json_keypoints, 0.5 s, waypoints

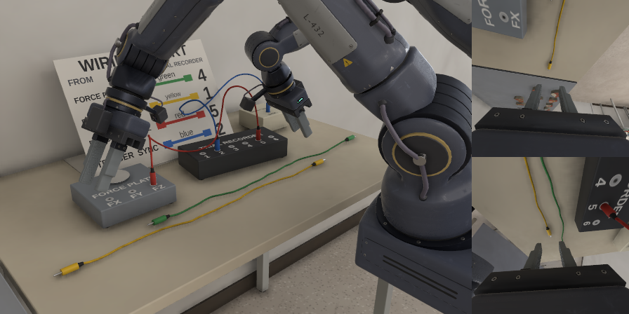R 475 -18 106, -8 -49 -87, 99 -16 0, 34. L 460 501 147, -8 54 -84, -99 -14 0, 34. Base. Camera -212 768 488, 70 -59 -40, -65 -76 -1
{"right": {"points": [484.5, 40.5, 210.8, 448.6, -13.8, 106.4, 502.2, -22.4, 106.6]}, "left": {"points": [469.6, 436.3, 247.9, 433.1, 497.0, 147.2, 487.1, 504.8, 147.1]}, "base": [0.0, 0.0, 0.000]}

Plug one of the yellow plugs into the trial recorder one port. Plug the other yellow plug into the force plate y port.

{"right": {"points": [458.7, 64.4, 158.1, 432.8, -21.0, 73.4, 487.1, -20.2, 73.4]}, "left": {"points": [455.1, 425.0, 150.8, 426.3, 516.0, 73.2, 480.8, 516.9, 73.1]}}
